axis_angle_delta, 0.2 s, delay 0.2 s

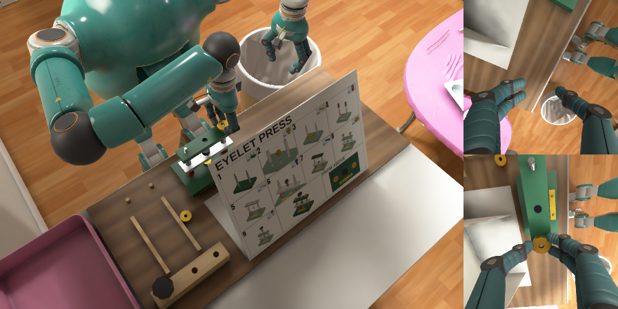R 416 6 174, 0 -1 -100, -100 5 0, 20, tips 0 -19 145, 12 17 146, -12 19 146. L 374 232 215, 0 0 -100, -93 -37 0, 46, tips 0 32 145, 12 -31 146, -12 -31 146. Base. Camera 834 -287 900, -40 31 -86, 60 80 1

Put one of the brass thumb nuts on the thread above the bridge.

right position: -0.1 -0.1 0.0; rotation: 0.01 0.00 -1.00 55.1; gripper: 0.5; thumb: 0.0 1.2 -0.4; index: 0.0 -0.7 -0.2; middle: 0.0 -0.9 -0.3
left position: 0.0 0.0 0.0; gripper: 4.6; thumb: 0.0 -0.1 0.0; index: 0.0 0.0 0.0; middle: 0.0 0.0 0.0
